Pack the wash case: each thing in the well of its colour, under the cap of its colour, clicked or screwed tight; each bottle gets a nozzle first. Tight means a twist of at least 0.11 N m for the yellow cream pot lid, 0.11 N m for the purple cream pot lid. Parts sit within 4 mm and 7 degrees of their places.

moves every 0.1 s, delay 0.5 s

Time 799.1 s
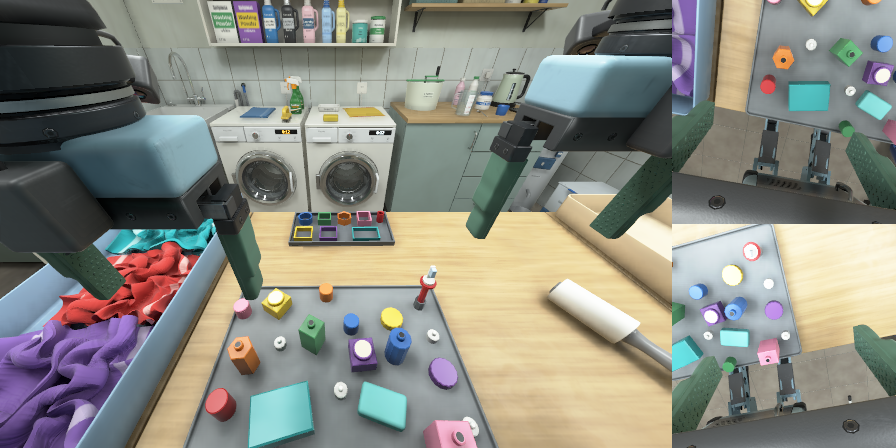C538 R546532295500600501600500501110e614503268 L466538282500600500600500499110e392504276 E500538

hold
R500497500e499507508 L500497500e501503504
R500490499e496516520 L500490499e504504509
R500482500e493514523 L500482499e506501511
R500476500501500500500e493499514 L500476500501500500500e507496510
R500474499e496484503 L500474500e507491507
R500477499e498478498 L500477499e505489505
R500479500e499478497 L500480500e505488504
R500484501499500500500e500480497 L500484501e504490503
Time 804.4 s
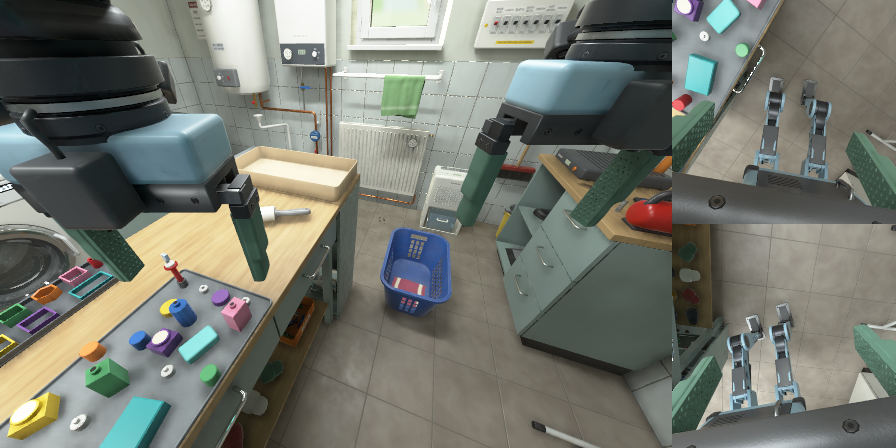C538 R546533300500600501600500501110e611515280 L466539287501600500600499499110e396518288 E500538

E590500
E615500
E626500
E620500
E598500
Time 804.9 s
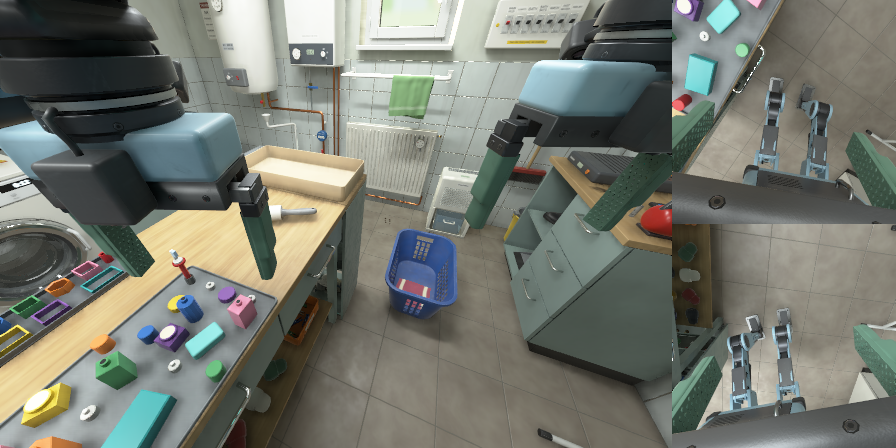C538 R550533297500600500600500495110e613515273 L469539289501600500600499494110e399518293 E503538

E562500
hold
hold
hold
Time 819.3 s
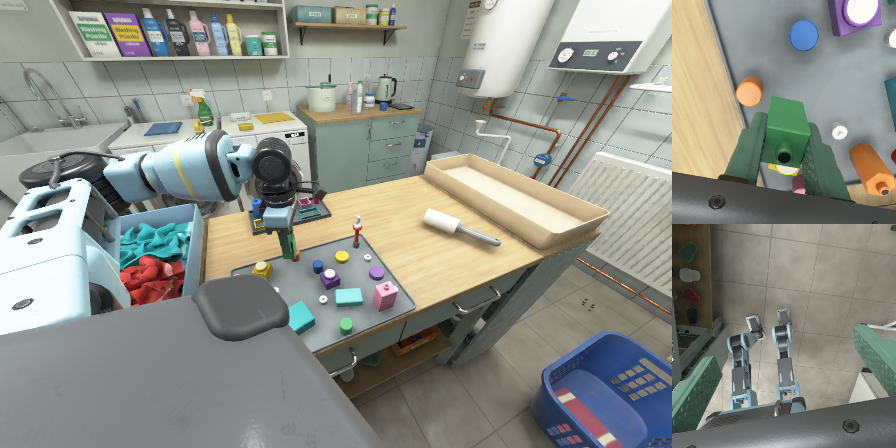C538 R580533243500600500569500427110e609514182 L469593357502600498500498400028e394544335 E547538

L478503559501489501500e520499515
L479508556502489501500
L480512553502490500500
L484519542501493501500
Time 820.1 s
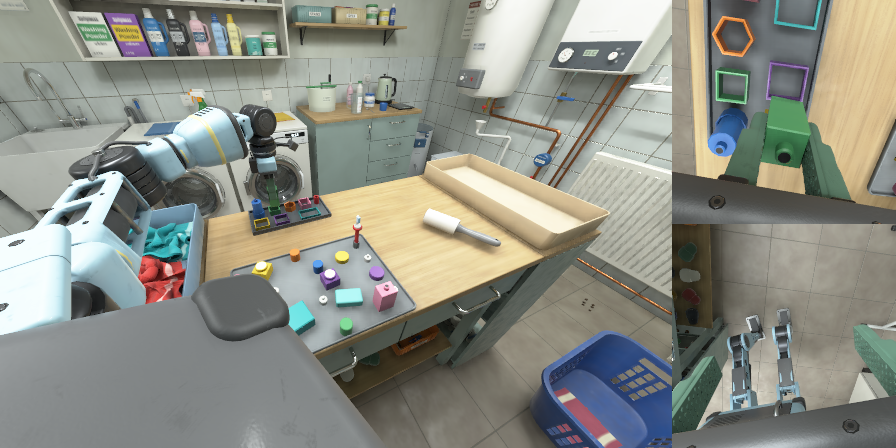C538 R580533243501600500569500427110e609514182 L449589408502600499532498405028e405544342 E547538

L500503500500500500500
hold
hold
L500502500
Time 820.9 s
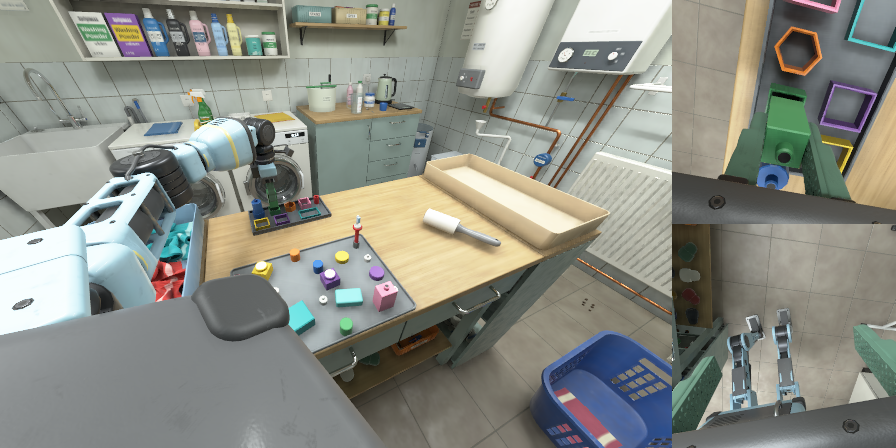C538 R580533243500600500569500427110e609514182 L445599419502600500538500408028e415547347 E547538

L500511500
L500508500
L500505500
L500502500
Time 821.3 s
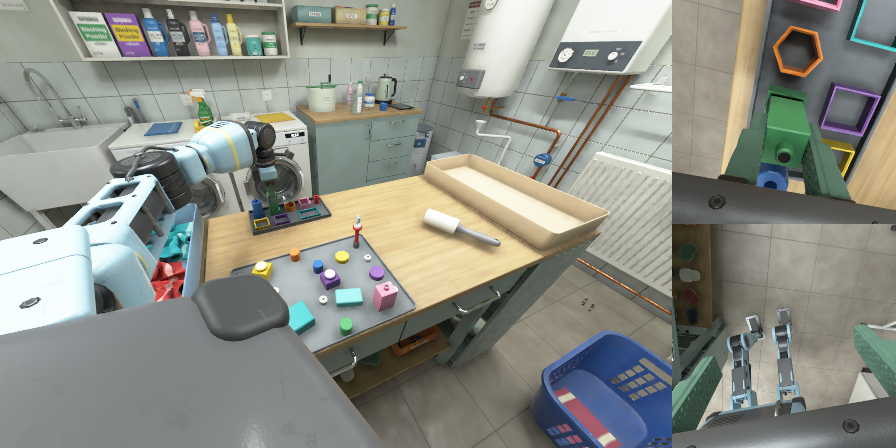C538 R580533243500600500569500427110e610514182 L445602419502600500538500408028e415547347 E547538

hold
hold
L500500500
hold
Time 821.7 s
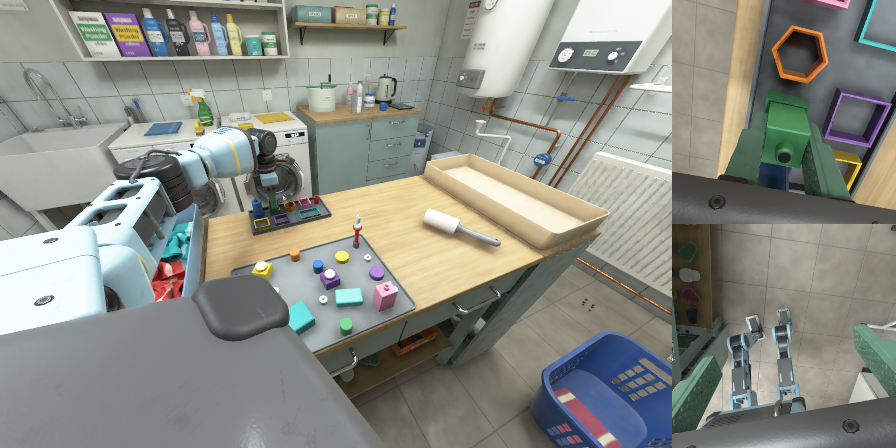C538 R580533243500600500569500427110e610514182 L445606419502600500538500408028e415549347 E547538

hold
hold
L500500500500500500524
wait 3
L500498500
L500491500
L500480497
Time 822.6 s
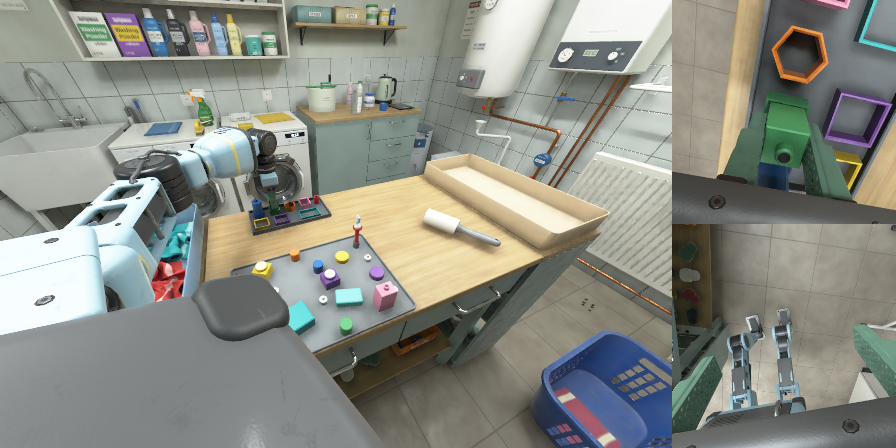C538 R580533243500600500569500427110e610514182 L445606419502600500538500408037e415549347 E547538

L502466488500502500500
L503461476500506500500
L503467463500509500500
L504476454499511500500
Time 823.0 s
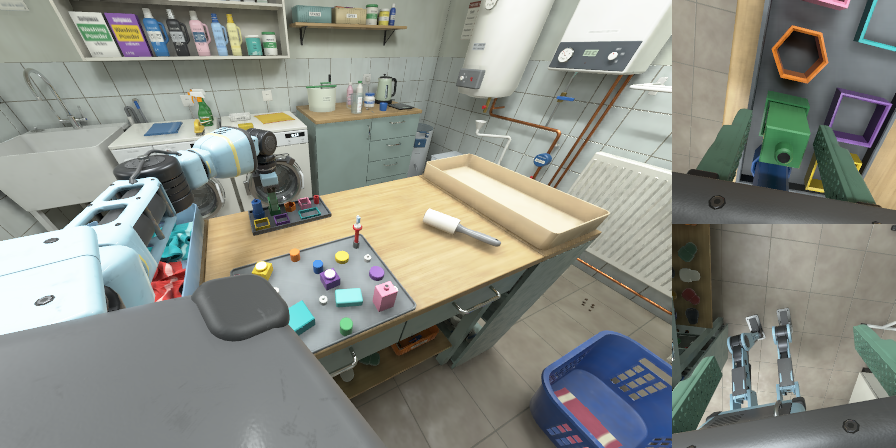C538 R580533243500600500569500427110e610514182 L445606419502600500538500408052e415549347 E547538

L506486445499513500500
L507494439499514500500
L507500435499515500500
L507506434498515499500
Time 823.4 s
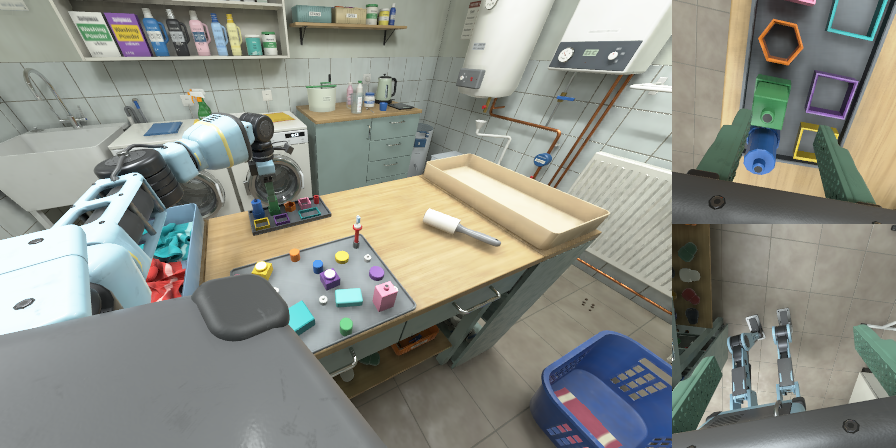C538 R580533243500600500569500427110e609514182 L445593414502600501534500406052e409546345 E547538

L507512436498515499500e475498476
L506517438499515500500e479501478
L506520447499513500500
L505522458498510499500
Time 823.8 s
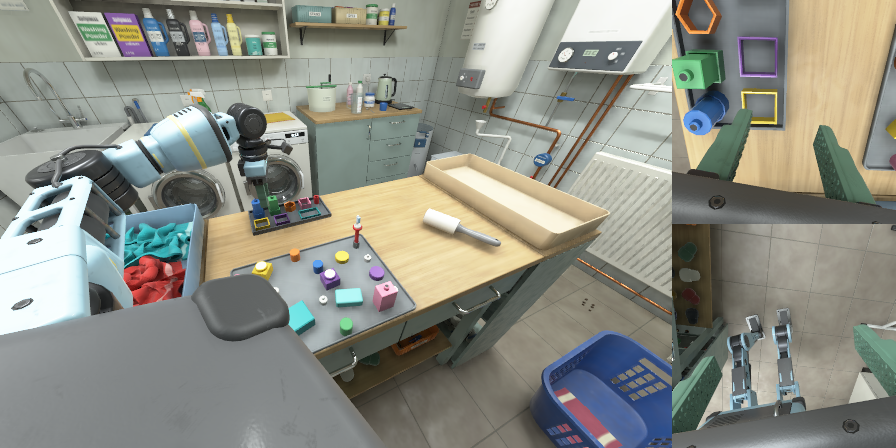C538 R580533243500600500569500427110e609514182 L448586390501600501516501401052e394544335 E547538

L503521472498506500500
L501517485499503500500
L501511494
hold
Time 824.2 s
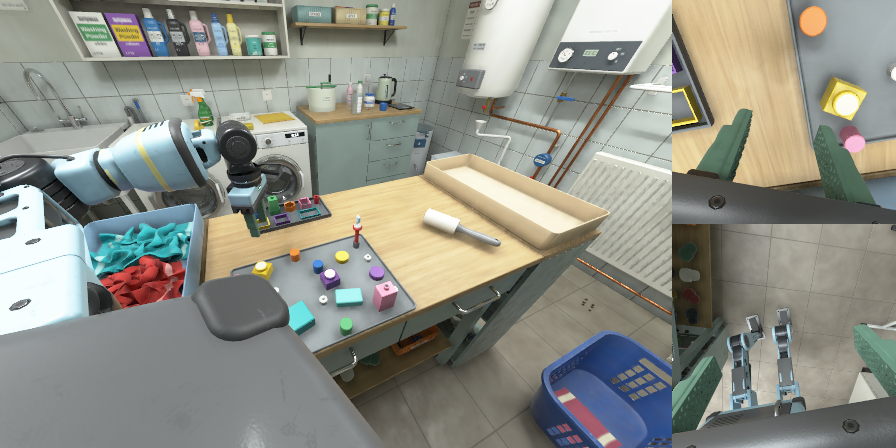C538 R580533243500600500569500427110e610515182 L450590363501600501494501400052e383543324 E547538

L500501500
hold
hold
L500505499
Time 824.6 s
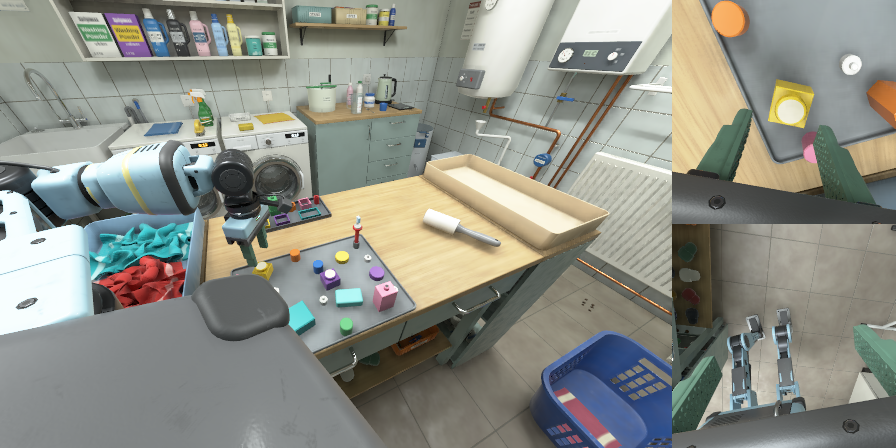C538 R581533243500600500569500427110e610515182 L452599350501600499484500401052e379542320 E547538

L501512497500499500500
L501518497
L500520499
L500517500
L500510501
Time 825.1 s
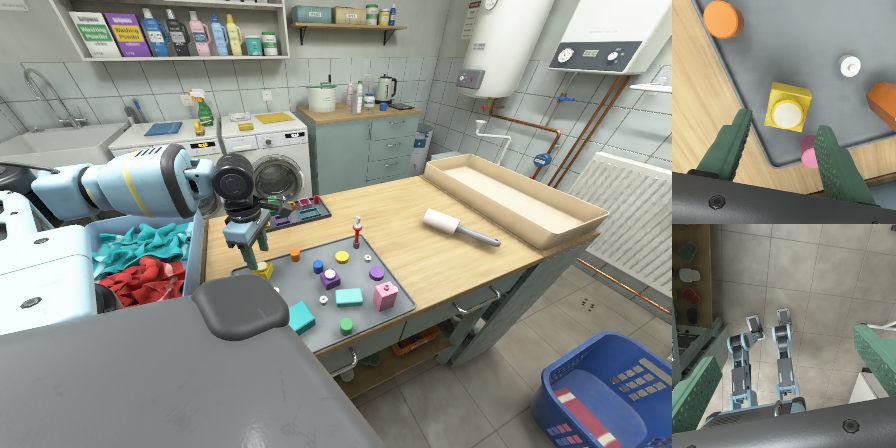C538 R581533243500600500569500427110e610515182 L452600349501600499483499401052e379542320 E547538

L500505500
hold
hold
hold
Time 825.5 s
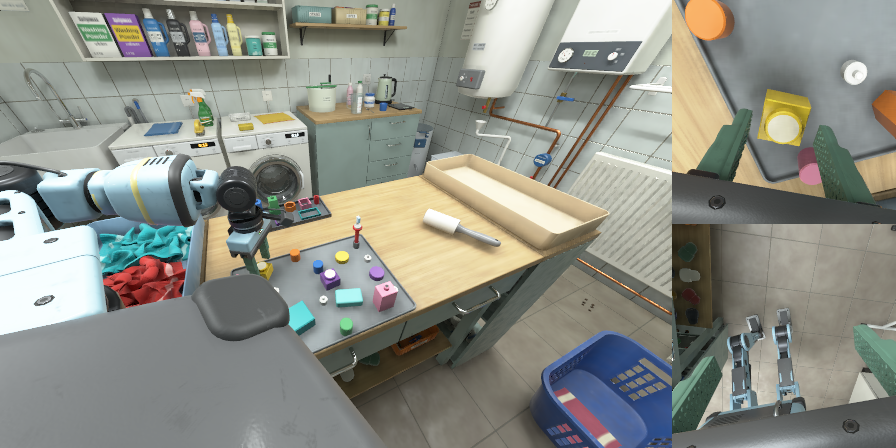C538 R581533243500600500569500427110e610515182 L452607348501600499484499401052e380542321 E547538

L500499500500500500479
hold
L500500500
hold
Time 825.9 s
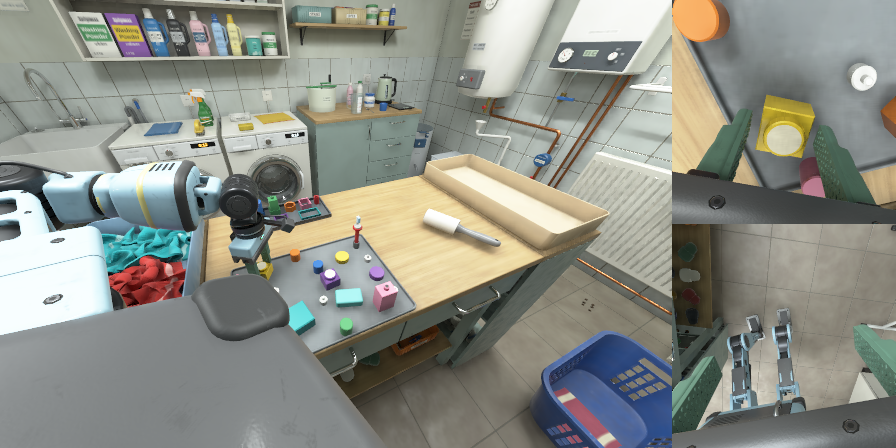C538 R581533243500600500569500427110e610515182 L452610349502600499484499401052e380542321 E547538

hold
L500500500500500500494
hold
hold
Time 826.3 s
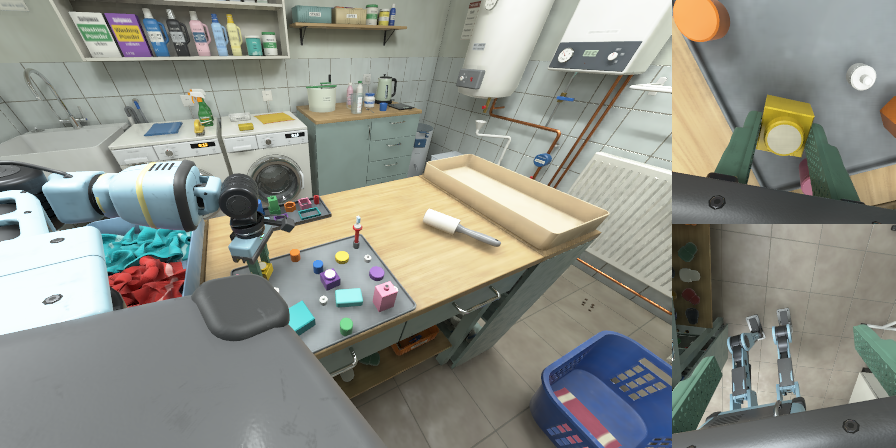C538 R581533243500600500569500427110e610515182 L452610349502600499484499401036e380542321 E547538

L500493501
L499483503500499500500
L497471511500496500500e498504498
L494462523500493500500
L491465538500488500500
L487475551500484500500
L484488559500481500500
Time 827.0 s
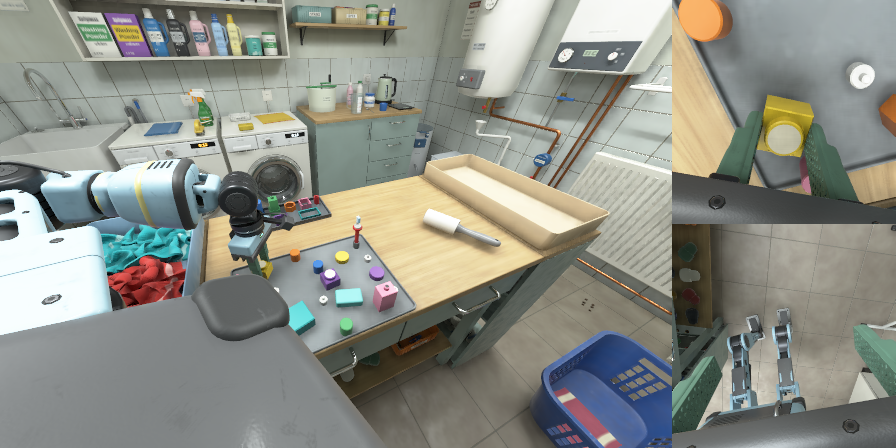C538 R581533243500600500569500427110e610515182 L452608349501600499484499401035e380542321 E547538

L484500560501481501500
L484510558501482501500
L485517554501483500500
L488522543501486500500
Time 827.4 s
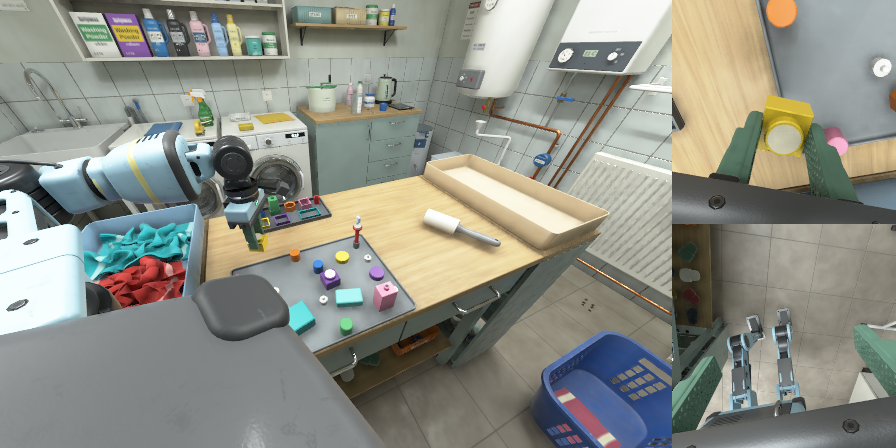C538 R581533243500600500569500427110e610515182 L449593362502600499499499400035e381543322 E547538

L491523530501490501500
L495520517501495501500
L498514507501498500500
L499507502
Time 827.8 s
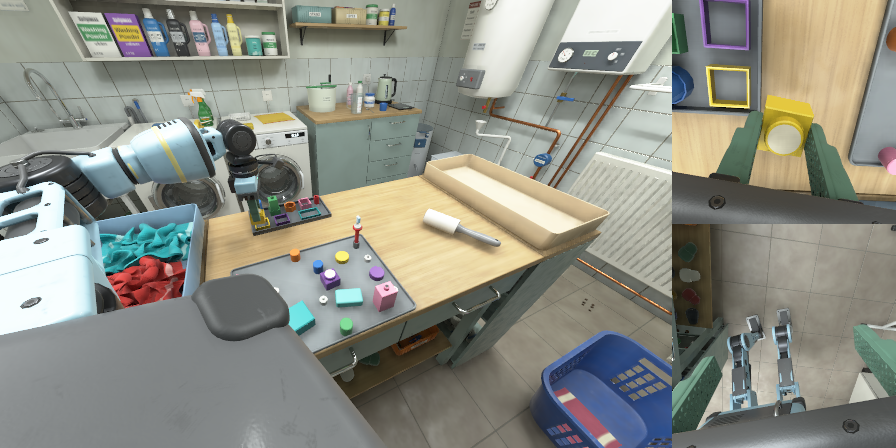C538 R581533243501600500569500427110e610515182 L442594387503600499526498404035e388543329 E547538

hold
hold
L500503500
L499507501500500501500
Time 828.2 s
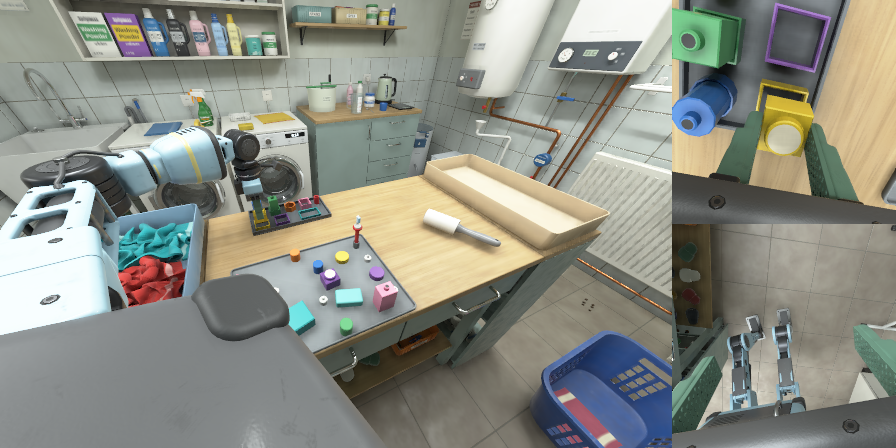C538 R581533243501600500569500427110e610515182 L439602399503600500538499408035e394545335 E547538

L499511501
L500514500
L501512500
L500508500
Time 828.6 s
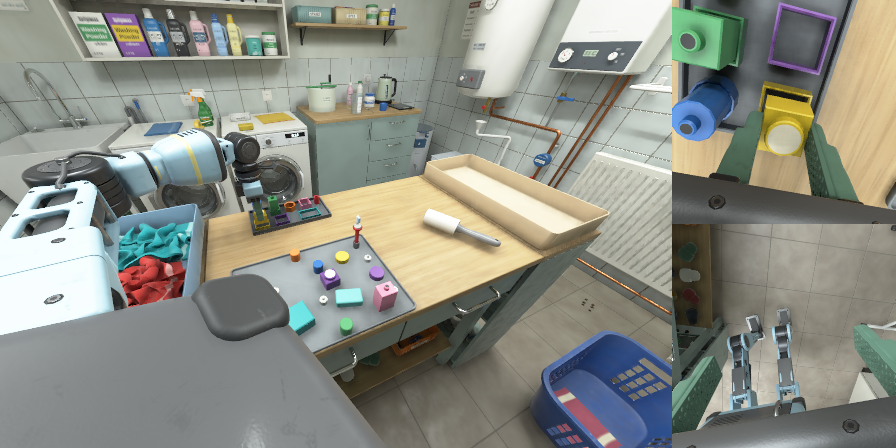C538 R581533243500600500569500427110e610515182 L439604399503600500539499408035e394545335 E547538

L500504500
hold
hold
L500500500
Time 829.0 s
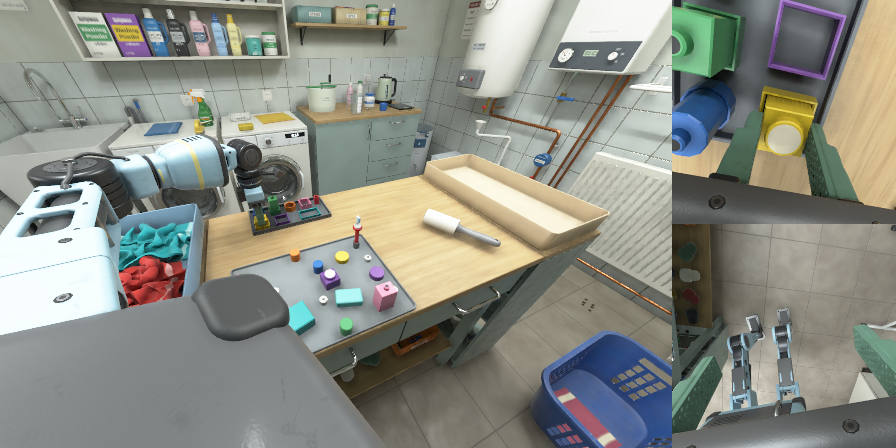C538 R581533243500600500569500427110e610515182 L439609399502600500539499408035e394546335 E547538

hold
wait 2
L500501501500500500510
hold
hold
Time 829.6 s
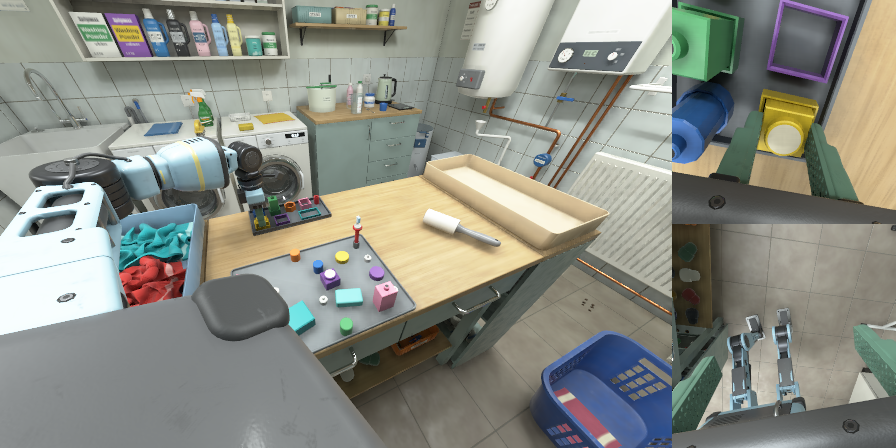C538 R581533243500600500569500427110e610515182 L439610399502600500539499408035e395546336 E547538

L500500500
hold
L500494499
L500488499
L506478494500504500500
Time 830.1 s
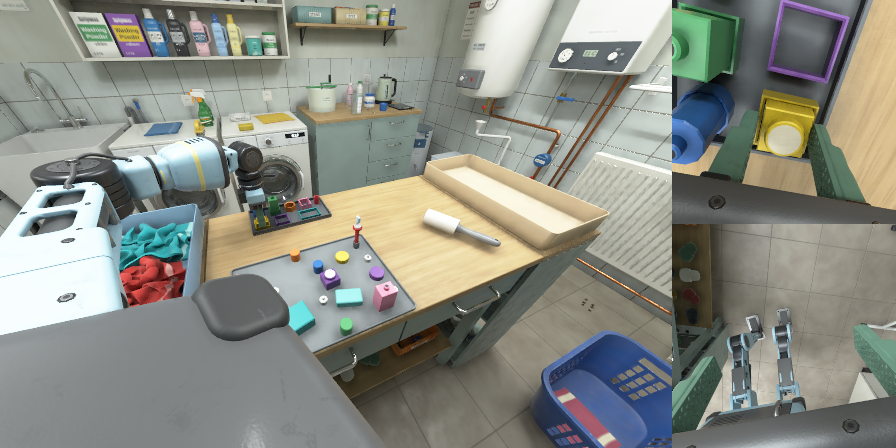C538 R581533243500600500569500427110e610515182 L439610400502600500539499408046e395546336 E547538

L514468486500510500500
L526470475500519500500
L536479464500527500500
L542488458500531500500
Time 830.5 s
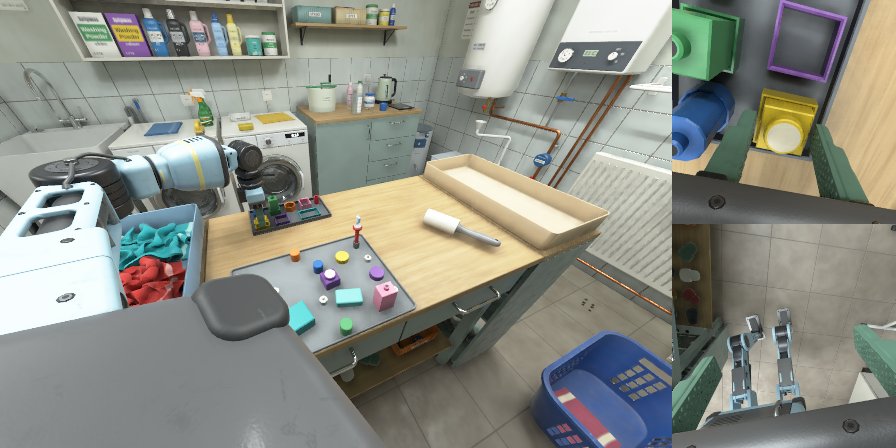C538 R581533243500600500569500427110e610515182 L439608399502600500539499408045e395546336 E547538

L544494457499533500500
L544499456499533500500
L544502456499533499500
L544505457499533499500
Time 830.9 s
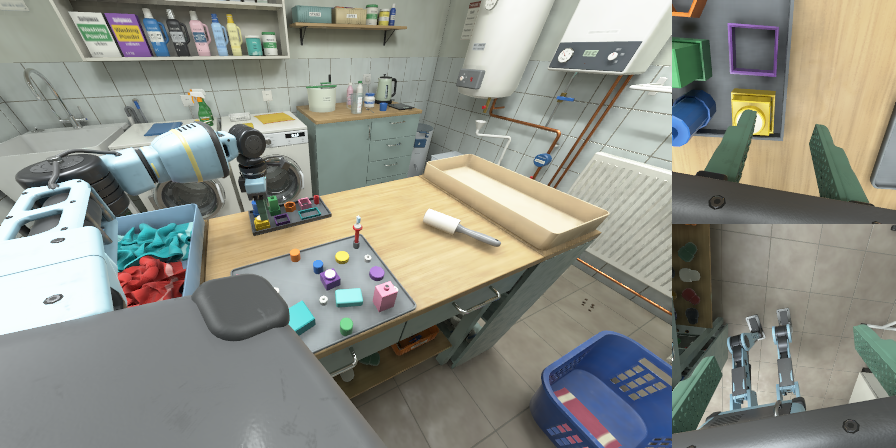C538 R581533243501600500569500427110e610515182 L447596391502600500518500402045e393544335 E547538

L544507457499533500500
L543509458499531500500e527504517
L540511461499529499500
L534511467500525499500
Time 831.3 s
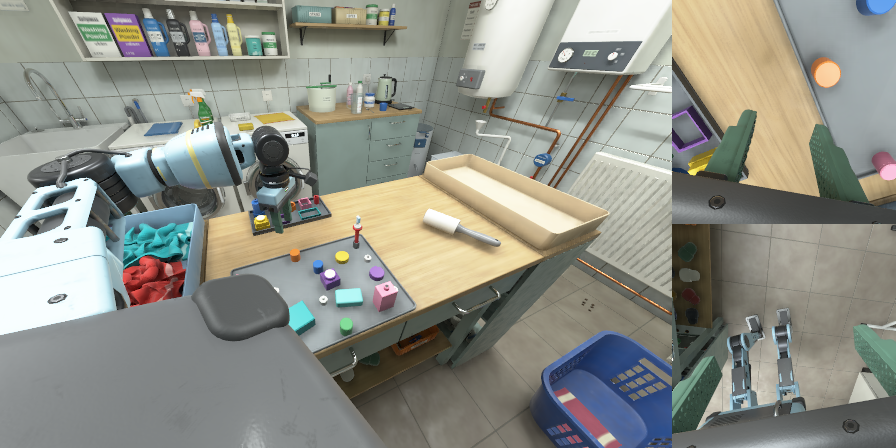C538 R581533243500600500569500427110e610515182 L466594371501600500469500405045e395545336 E547538

L525513473500520500500
L516511483500513500500
L509509491499506499500
L504506497499502499500
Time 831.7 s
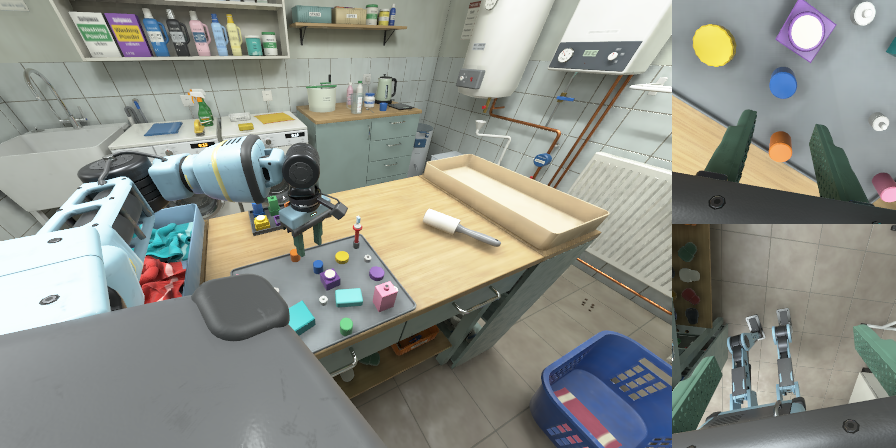C538 R581533243501600500569500427110e610515182 L485597353501600499428500431045e406547343 E547538

L501502499500501500500
hold
L500500500
L500501500500500500506
